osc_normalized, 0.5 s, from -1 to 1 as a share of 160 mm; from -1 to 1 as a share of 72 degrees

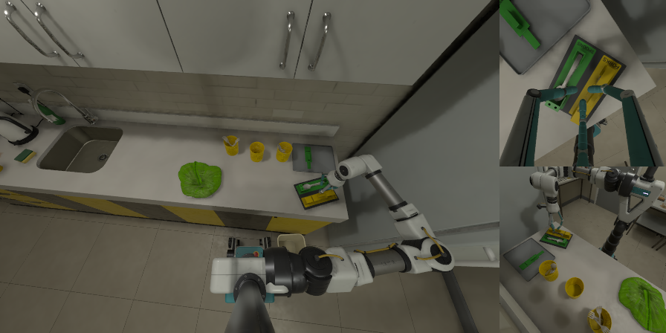R 418 -432 101, 10 0 -100, -96 -27 -9, 24, tips 0 -19 199, 16 9 199, -16 9 200. Base. Camera 58 -11 1005, 49 0 -87, 0 -100 -1

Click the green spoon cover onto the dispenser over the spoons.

[0.175, 0.027, -0.295, 0.085, 0.099, 0.001, 0.70, 0.000, 0.000, 0.000, 0.000, 0.000, 0.000, 0.000, 0.000, 0.000, 0.000, 0.000, 0.000]
